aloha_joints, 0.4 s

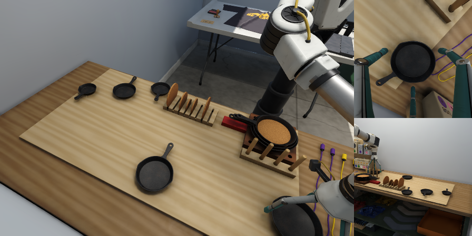R joints 63 42 -75 62 74 -78 -45, 658 -426 45, 0 0 -100, 45 89 0, 159, tips 0 -86 200, 75 43 200, -75 43 199. Torso joints 486. Base. Camera 715 -824 596, -66 18 -73, 20 98 6
[1.103, 0.737, -1.310, 1.075, 1.292, -1.357, -0.778, 0.91, 0.000, -0.086, 0.200, 0.075, 0.043, 0.200, -0.075, 0.043, 0.199, 0.486, 0.000, 0.000, 0.000]

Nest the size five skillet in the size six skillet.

[1.093, 0.727, -1.311, 1.055, 1.288, -1.341, -0.787, 0.91, 0.000, -0.086, 0.200, 0.075, 0.043, 0.200, -0.075, 0.043, 0.200, 0.486, 0.000, 0.000, 0.000]
